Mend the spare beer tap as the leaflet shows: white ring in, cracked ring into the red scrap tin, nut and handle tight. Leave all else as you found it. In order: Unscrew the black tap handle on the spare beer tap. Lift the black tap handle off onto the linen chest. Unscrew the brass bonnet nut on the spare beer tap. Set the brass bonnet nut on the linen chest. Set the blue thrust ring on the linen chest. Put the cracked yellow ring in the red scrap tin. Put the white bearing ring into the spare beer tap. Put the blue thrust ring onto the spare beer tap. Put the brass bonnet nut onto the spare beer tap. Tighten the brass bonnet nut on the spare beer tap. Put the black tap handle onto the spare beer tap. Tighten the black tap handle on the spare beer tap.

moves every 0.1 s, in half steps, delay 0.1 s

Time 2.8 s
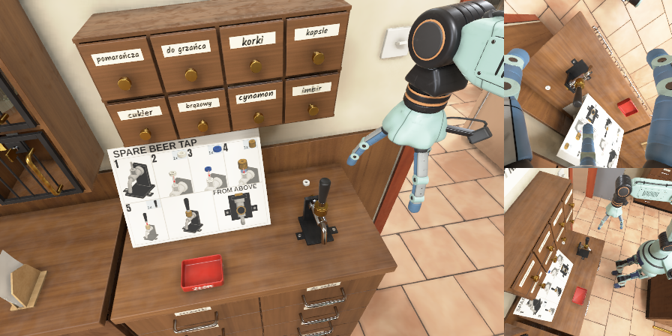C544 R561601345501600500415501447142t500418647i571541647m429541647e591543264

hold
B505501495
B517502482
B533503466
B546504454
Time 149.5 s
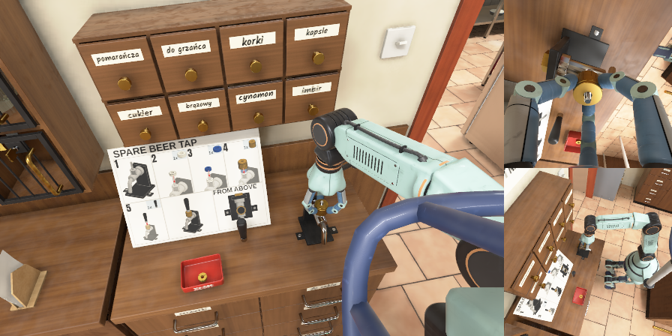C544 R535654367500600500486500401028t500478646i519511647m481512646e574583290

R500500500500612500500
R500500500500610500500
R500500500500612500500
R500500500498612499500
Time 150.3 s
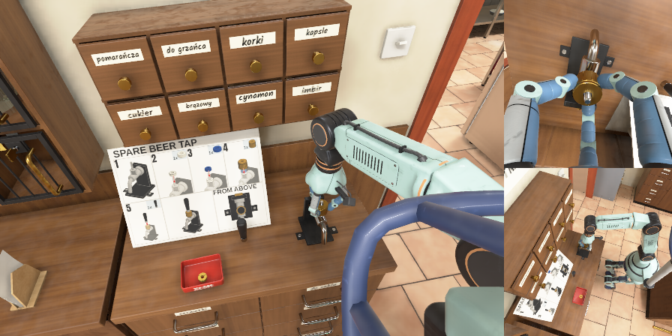C544 R535654367500600500403500522028t500478646i519510646m481511646e574583290

R500500500500610500500m516487490
R500498500500612500500
R500500500500612500500
R500500500499612502500
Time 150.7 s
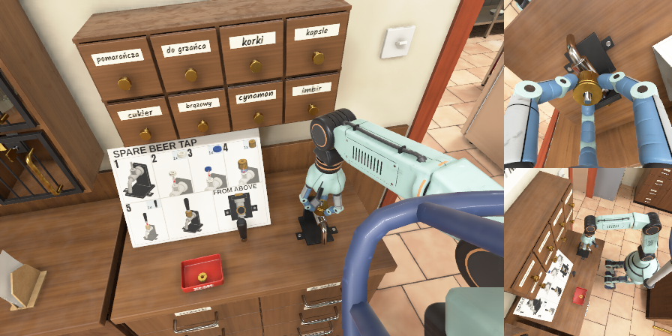C544 R535654367501600500451500587028t500477646i519511646m481511646e574583290

R500500500499612502500
R500500500500610500500
R501498498500612500500
R501498498500610500500
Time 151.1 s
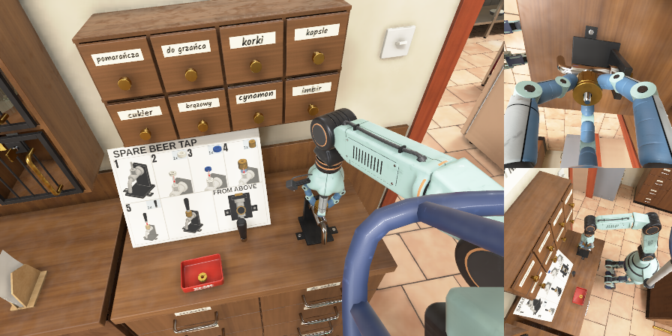C544 R535654367500600500532500595028t500478646i519511646m480511646e574583291

R501500498500612500500
R501500498500612500500
R500498500500612500500
R500500500500610500500
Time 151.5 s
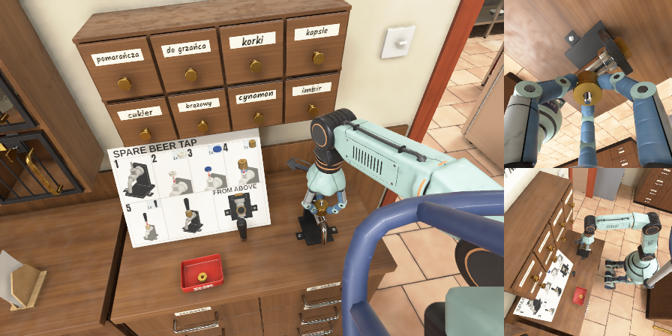C544 R535654367500600500592500540028t500478646i519511646m481511646e574583290

R499500497500610500500
R498498499500604500500
R498498499500566500500
R498500499500524500500
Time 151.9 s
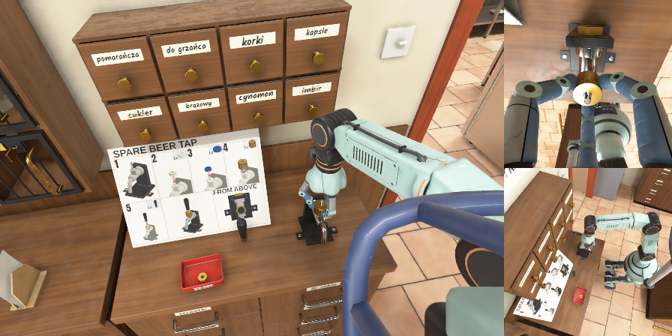C544 R535654367500600500592500461028t500478646i519511646m480511646e574583290

hold
hold
R498498499500496500500t500511495i486493493m513490493
R498498499500494500500t500504498i495498498m504497498
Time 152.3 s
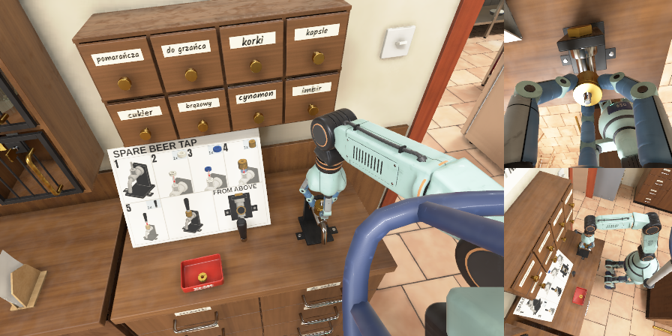C544 R535654367500600500587500451028t500478646i519511646m480511646e574583290

R498500499500488500500t500499500i501500500m499501500
R500500500500476500500t500497500i503501500m497501500
R500500500500442500500t500495500i504501500m497502500
R500500500500408500500
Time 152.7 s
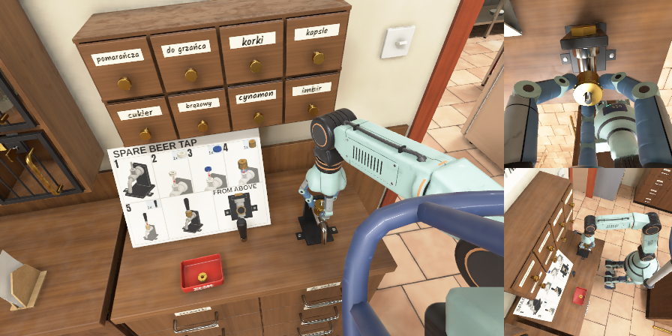C544 R535654367500600500591500459032t500476646i520513647m478512646e574583291

R500500500500392500500t500498500
R500500500500390500500t500499500i502501500m499501500
R500500500500390500500
R500500500500388500500
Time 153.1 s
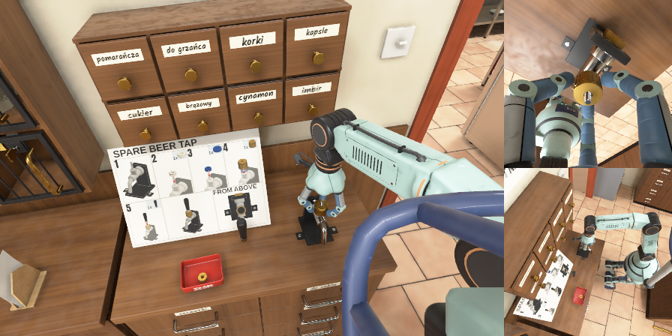C544 R535654367500600500595500532038t500472646i523513647m476513646e573583291

R500500500500388500500
R500500500500388500500m499500500
R500500500500388500500
R500500500499390502500
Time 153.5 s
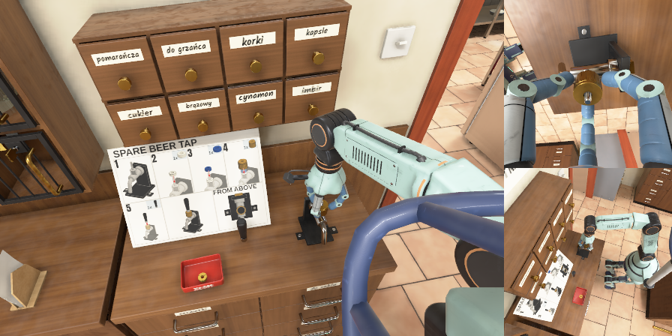C544 R535654367501600500539500592040t500472646i524514647m476514646e574583290

R500500500500390500500
R500500500500390500500
R500500500500388500500
R500500500500388500500
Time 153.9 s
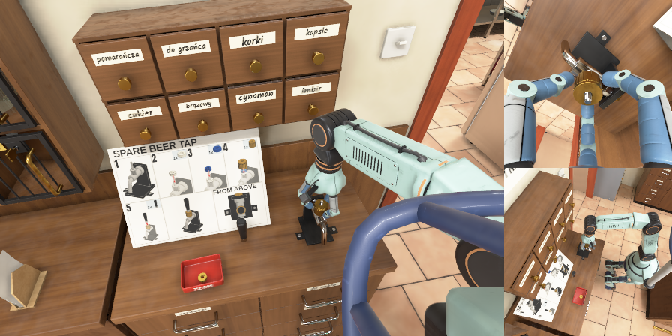C544 R535654367500600500458500591040t500472646i524514647m475514646e574583290

R500500500500388500500
R500500500500390500500
R500500500500390500500
R500500500502388501500
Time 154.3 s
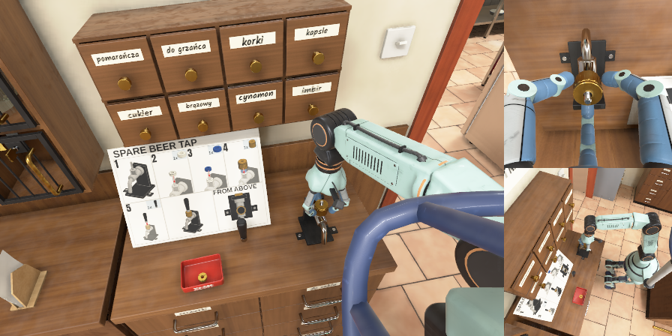C544 R535654367500600500405500530040t500472646i524514647m475514646e574583290

R500500500502390501500
R500500500500388500500
R500500500501390498500
R500500500500388500500
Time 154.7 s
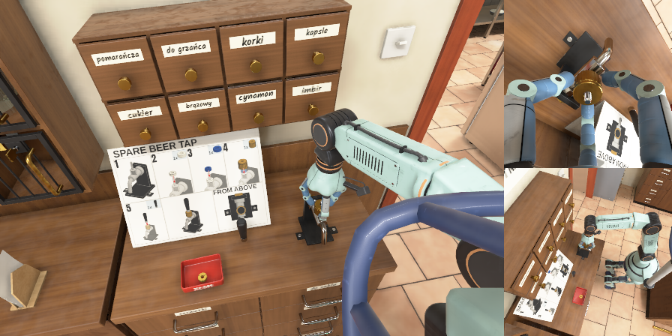C544 R535654367500600500414500450040t500472646i524514647m475514646e574583290

R500500500500388500500
R500500500502390501500
R500500500502388501500
R500500500500396500500
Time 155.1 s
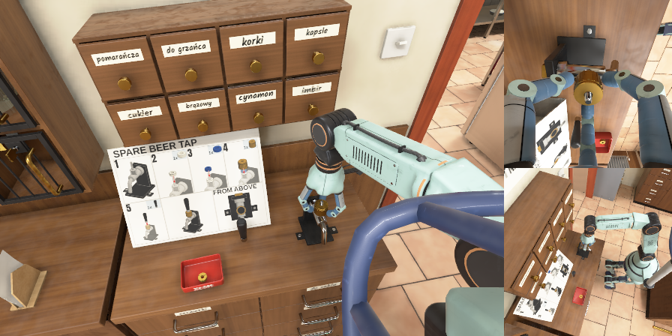C544 R535654367500600500480500402040t500472646i524514647m475514646e574583290

R500500500500434500500
hold
hold
hold
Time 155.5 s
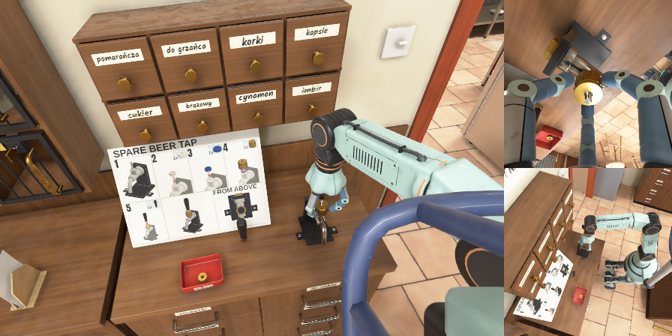C544 R535654367500600500529500404040t500472646i524514647m475514646e574583290

R500500500500502500500t500504500i496498500m504498500
R500500500500504500500
R500500500500504500500t500504500i496498500
R500500500500506500500t500504500i496497500m504498500
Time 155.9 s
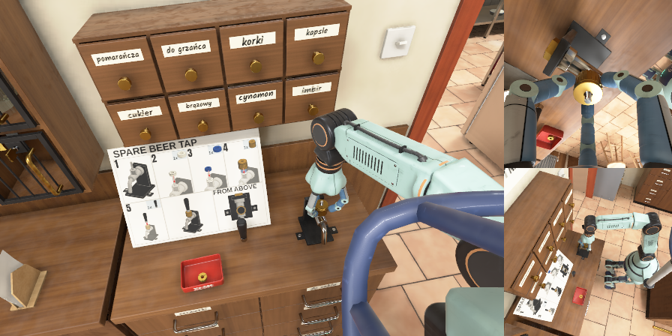C544 R535654367500600500527500404035t500475646i522513647m477513646e574583290

R500500500500510500500t500499500i499500500m504498500
R500500500500518500500t500499500i499499500m500501500
R500500500500554500500t500506498i492496496m507496497
R500500500500590500500t500512495i485492492m513492493
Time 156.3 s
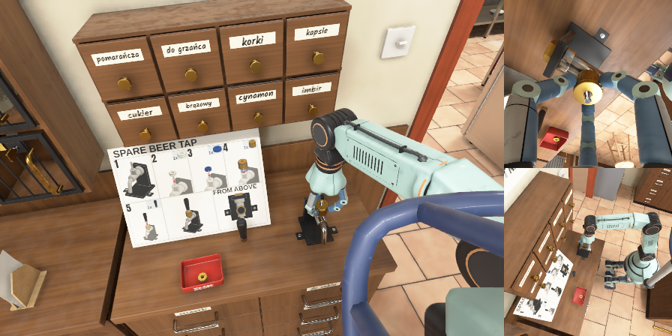C544 R535654367500600500519500402033t500475647i522512647m480512647e574583290

R500500500500608500500t500512495i484491492m514491493
R500500500498612499500t500512495i484492492m515491492
R500500500498612499500t500513495i482491492m516490492
R500500500500610500500t500514494i482491491m517489491
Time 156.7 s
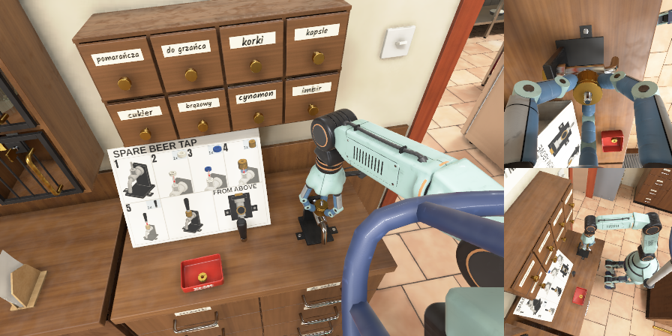C544 R535654367500600500448500415028t500477646i519510646m481512646e574583290

R500500500500612500500
R500500500500612500500
R500500500500612500500
R500500500500612500500
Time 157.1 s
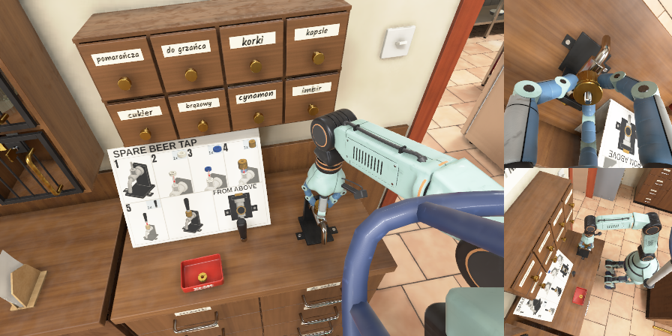C544 R535654367500600500402500481028t500478646i519511646m482512646e574583290

R500500500499614502500
R500500500499610502500
R500500500498612499500
R500500500498612499500
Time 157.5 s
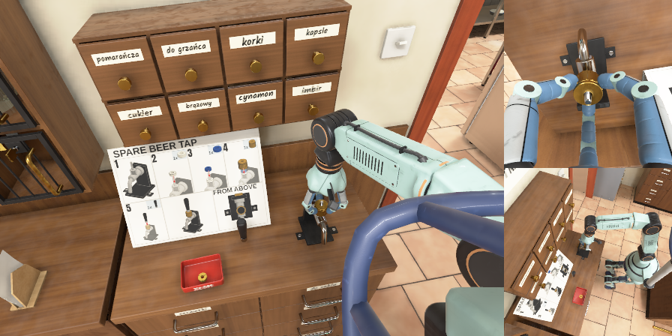C544 R535654367500600501420500560028t500478646i519511646m481512646e574583290

R500500500500610500500
R500500500500610500500
R500500500500612500500
R500500500500610500500
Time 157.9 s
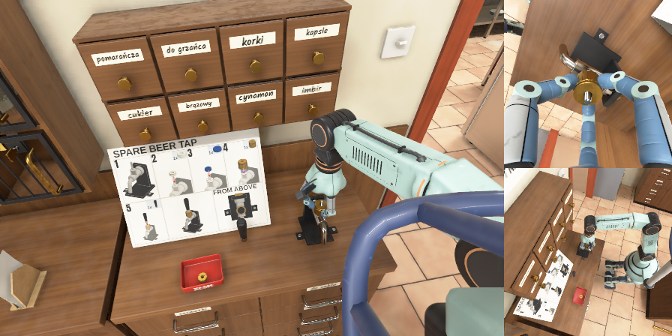C544 R535654367500600500491500600028t500478646i519511646m481512646e573583291

R500500500500612500500
R500500500500612500500
R500500500500610500500
R500500500500612500500
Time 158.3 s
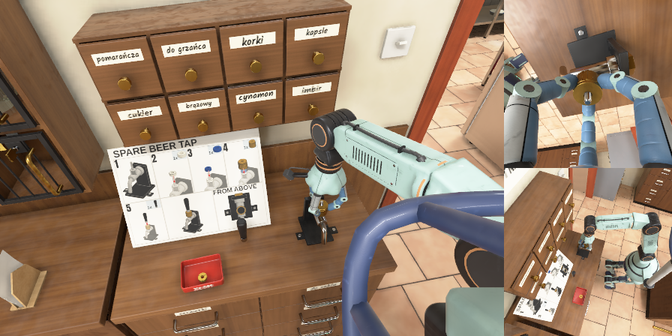C544 R535654367500600500567500574028t500478646i519511646m481512646e573583291

R500500500500612500500
R500500500500612500500i481492491
R500500500500612500500
R500500500500604500500
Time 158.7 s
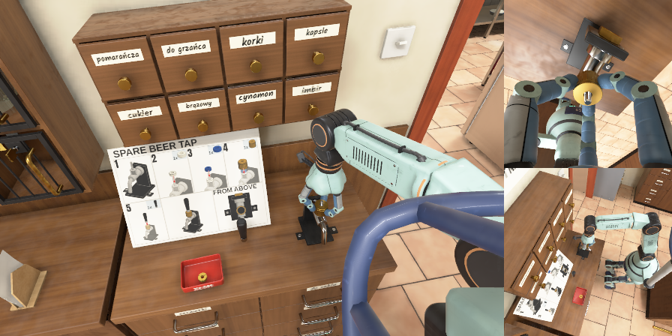C544 R535654367500600500600500499028t500478646i519511646m481512646e574583291

R500500500500566500500
hold
Rt500511495i484493493m514490493
R500500500500500500500t500509497i487495495m511492495
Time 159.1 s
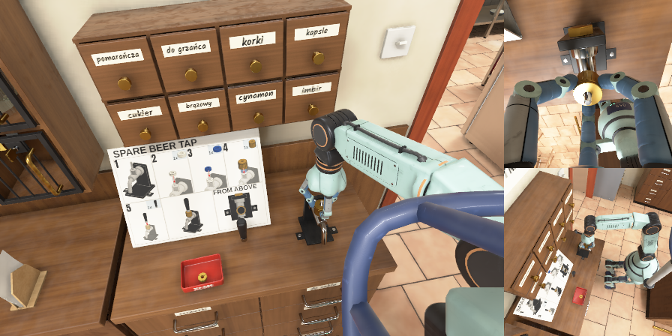C544 R535654367500600500588500452028t500478646i519511646m481512646e574583290

Rt500507497i490496496m508494496
R500500500500498500500t500502499i496499499m503498499
R500500500500496500500t500499500i501500500m499501500
R500500500500490500500t500497500i503501500m498502500
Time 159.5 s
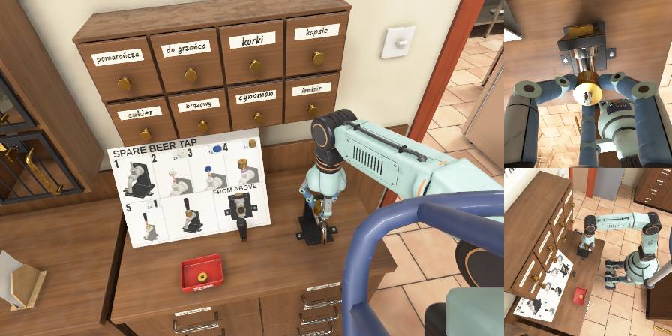C544 R535654367500600500588500452029t500477646i519511646m481512646e574583290

R500500500500478500500t500497500i503502500m498502500
R500500500500444500500
R500500500500408500500i501501500
R500500500500392500500t500499500i502501500m498500500
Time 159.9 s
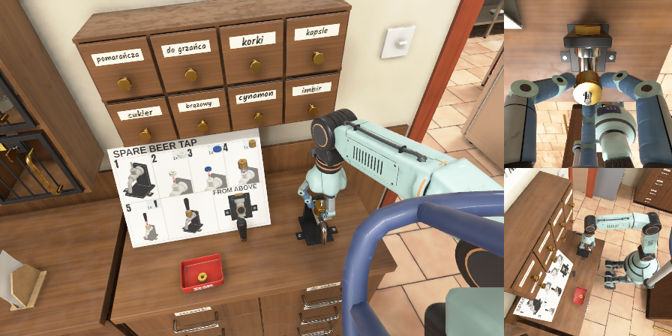C544 R535654367500600500596500472036t500474646i522513646m478514646e574583290

R500500500502390501500t500499500m498500500
R500500500502388501500t500498500m498500500
R500500500500388500500
R500500500500388500500m499500500
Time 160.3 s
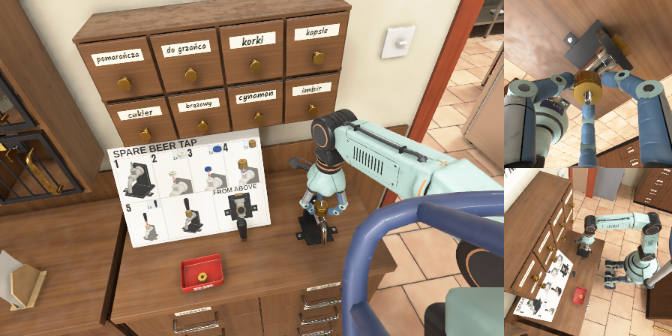C544 R535654367500600500586500551039t500473646i524514646m477514646e574583290

R500500500500390500500
R500500500500388500500
R500500500500388500500
R500500500500388500500
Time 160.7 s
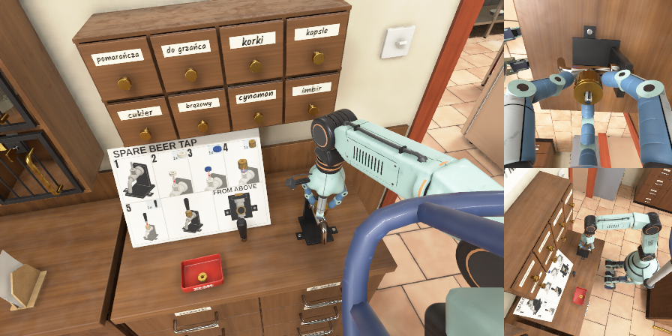C544 R535654367500600500520500598040t500472646i524514646m476514646e574583290

R500500500500388500500
R500500500500388500500
R500500500500390500500
R500500500500390500500
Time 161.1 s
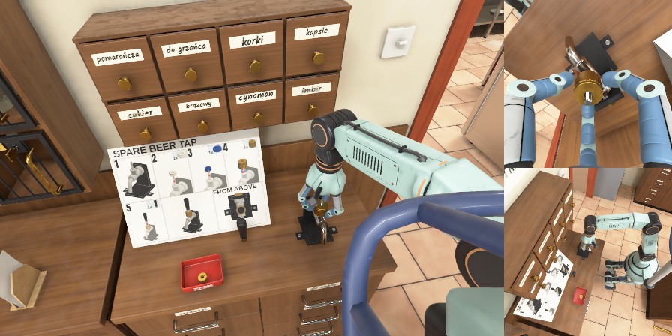C544 R535654367500600500440500580040t500471646i524514646m476514646e574583290

R500500500502390501500
R500500500502388501500
R500500500500388500500
R500500500501388498500
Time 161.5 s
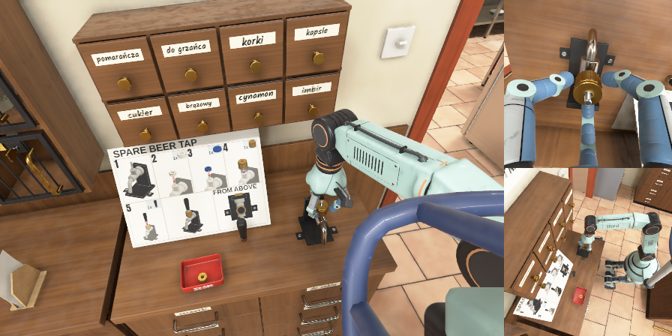C544 R535654367500600500400500510040t500471646i524514646m476514646e574582290

R500500500501390498500
R500500500500388500500
R500500500500388500500
R500500500500388500500
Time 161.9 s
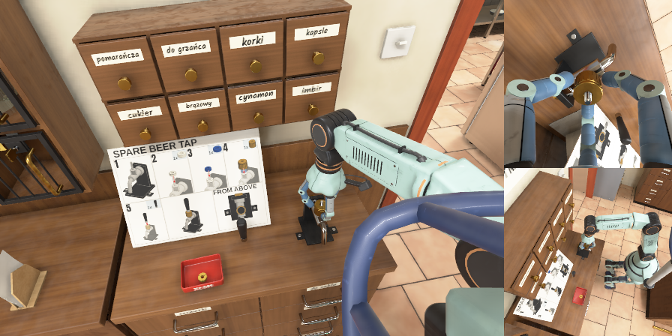C544 R535654367500600500426500433040t500471646i524514646m476514646e574583290

R498500499500388500500
R500500500502390501500
R500500500502396501500
R500500500500436500500
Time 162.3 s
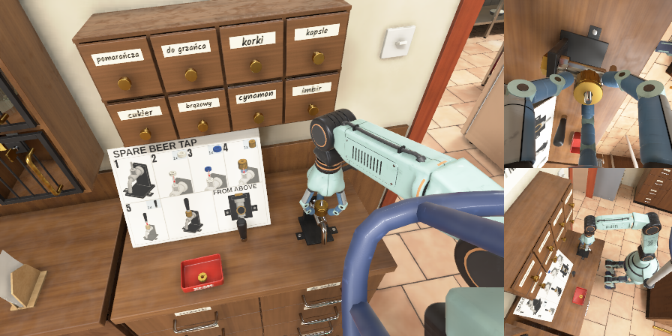C544 R535654367500600500500500400040t500471646i524514646m476514646e574583290

R500500500500476500500
hold
R500500500
R500500500500502500500t500504500i496498500m504498500
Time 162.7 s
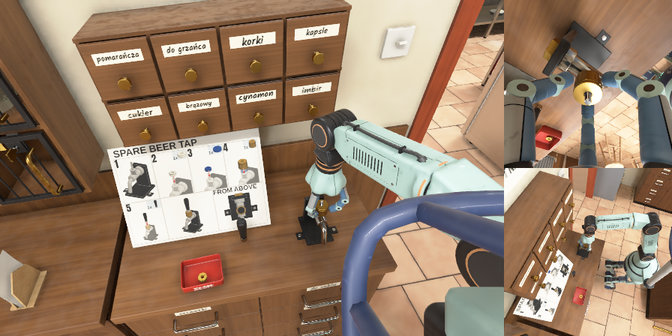C544 R535654367500600500529500404040t500471646i524514646m476514646e574583290

R500500500500504500500
R500500500500504500500
R500500500500504500500t500504500i496498500m504498500
R500500500500506500500i500500501m499500500
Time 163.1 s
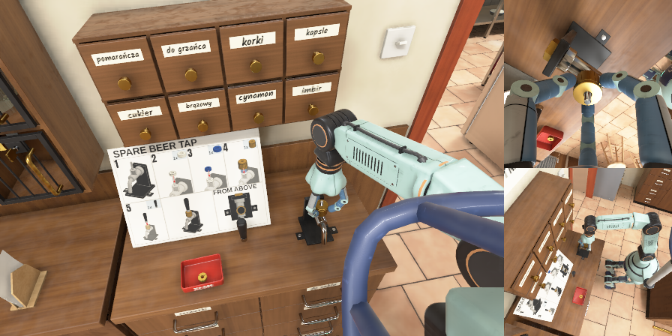C544 R535654367500600500527500404034t500475646i521512646m479512646e574583290

R500500500500508500500i495497498m504497498
R500502500500518500500t500511495i484491492m515491492
R500502500500550500500t500518491i475485485m525486486
R500500500500582500500t500521489i473485483m527485484
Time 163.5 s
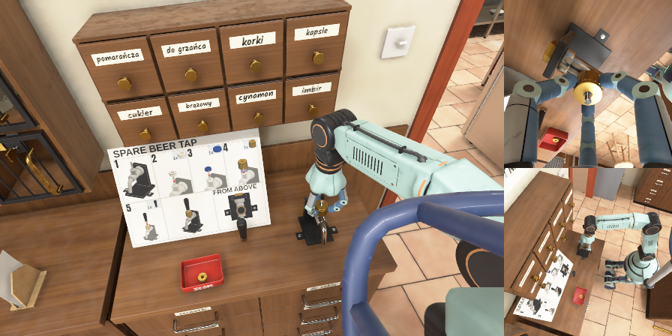C544 R535654367500600500520500402031t500477646i520511646m480512646e574583290

R500498500500596500500m525484484
R500498500500600500500i473488484m524484485
R500498500499600502500
R500498500499602502500i472488484m523483485
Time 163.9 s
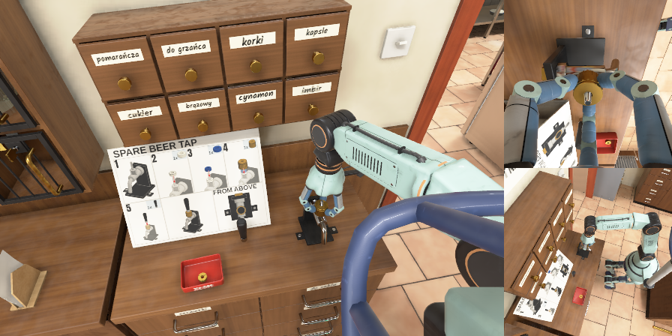C544 R535654367500600501455501411028t500478645i520510646m482512645e574583290

R500498500498600499500
R500498500498600499500
R500498500500600500500
R500498500500600500500
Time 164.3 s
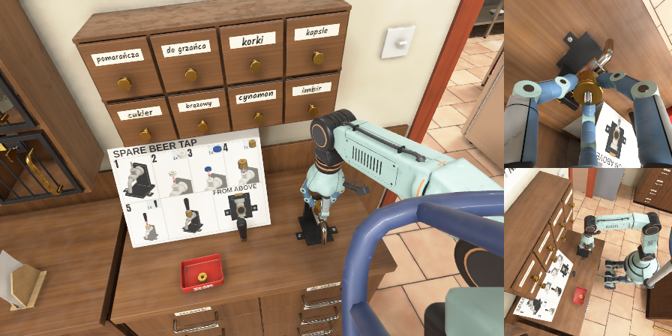C544 R535654367500600500406500466028t500478645i520510646m482512645e574583291

R500498500500600500500
R500498500500602500500
R500498500500602500500
R500498500500600500500i472489484
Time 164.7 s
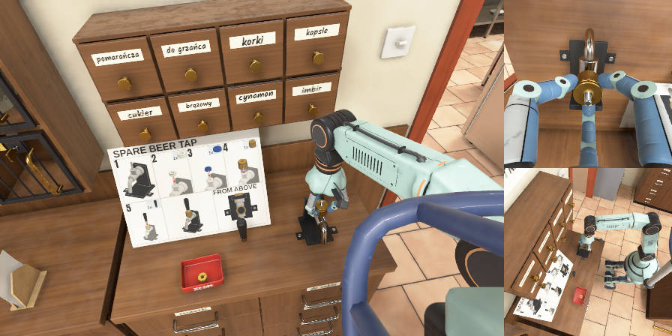C544 R535654367500600500408500539028t500478645i520510646m482512645e574583290

R500498500500600500500
R500498500500596500500
R500498500499588502500
R500498500499574502500
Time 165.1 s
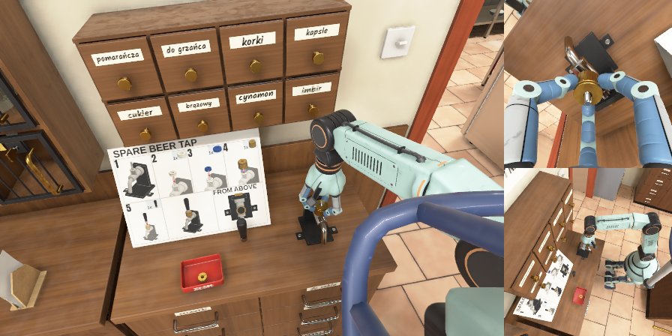C544 R535654367501600500458500591028t500478645i519511646m481511645e574583290

R500498500500562500500
R500498500500554500500
R500498500500546500500
R500498500500540500500
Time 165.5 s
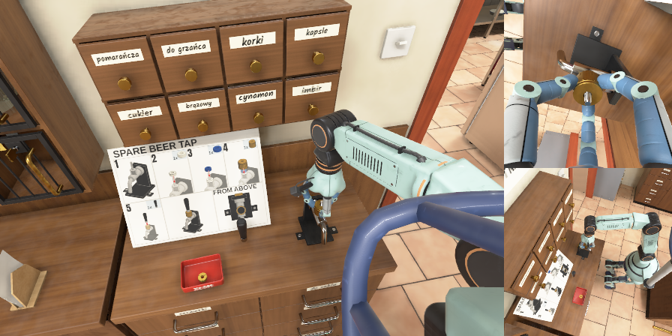C544 R535654367500600500506500600028t500478645i519511646m481512645e574583290

R500498500500536500500
R500498500500534500500m523482485
R500498500500532500500
R500498500500526500500
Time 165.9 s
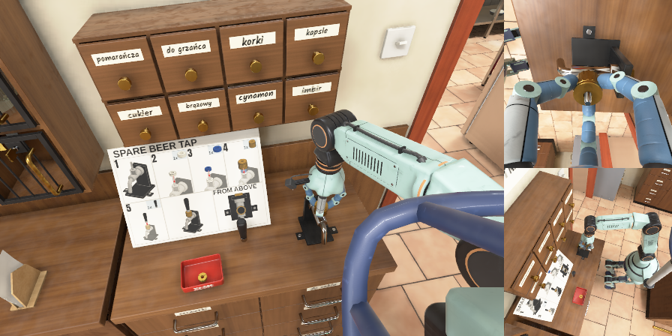C544 R535654367500600500534500594028t500478645i519510646m482512645e574583290

R500498500500516500500
Ri472490484m522481485
hold
hold
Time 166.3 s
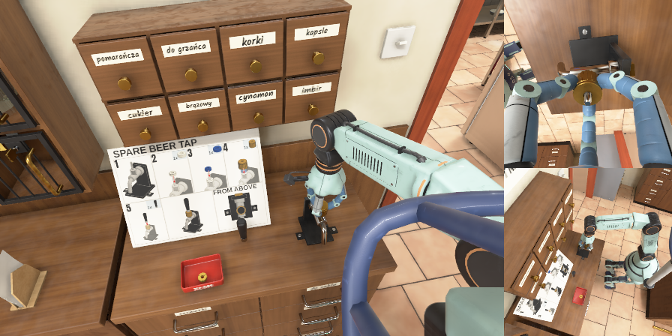C544 R535654367500600500545500589028t500478645i519510646m482512645e574583290

hold
Ri471491484m521480485
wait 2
R500498500500514500500
R500498500500528500500
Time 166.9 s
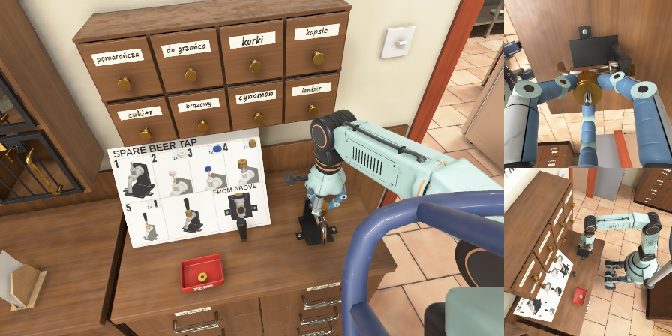C544 R535654367500600500546500589027t500478645i519511646m481512645e574583290

R500498500500534500500
R500498500500532500500
R500498500500520500500
hold
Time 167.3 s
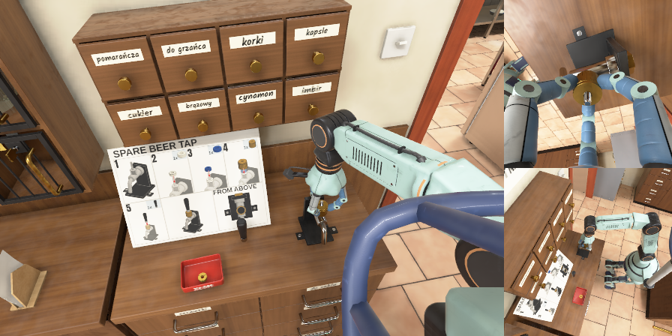C544 R535654367500600500564500577027t500478645i519511646m481512645e574583290

hold
R500498500500516500500
R500498500500530500500
R500498500500534500500
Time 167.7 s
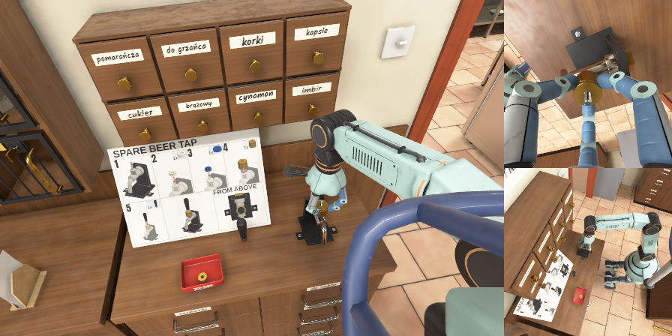C544 R535654367500600500570500571027t500478645i519510646m482512645e574583290

R500498500500532500500i471492483m521479484
R500498500500520500500
R500498500500510500500i470493483m520477484
hold
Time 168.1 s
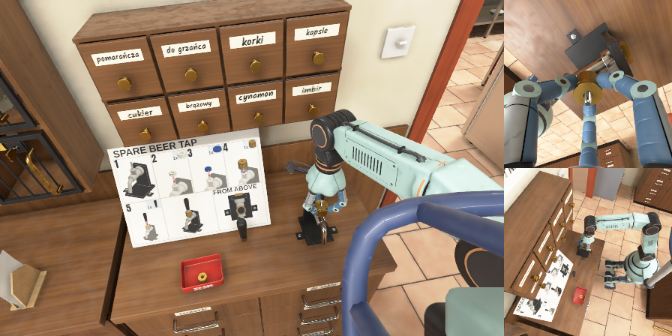C544 R535654367500600500581500558027t500478645i519509646m482513645e574583290

Ri470494483m519476484
R500498500500504500500
R500498500500514500500
R500498500500524500500
R500498500500530500500
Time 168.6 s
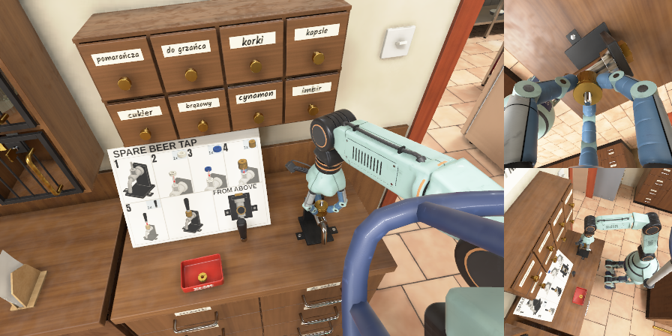C544 R535654367500600500583500555027t500478645i519509646m482513645e574583291

R500498500500528500500i469495483m519475484
R500498500500520500500
hold
Ri470496484m519474484
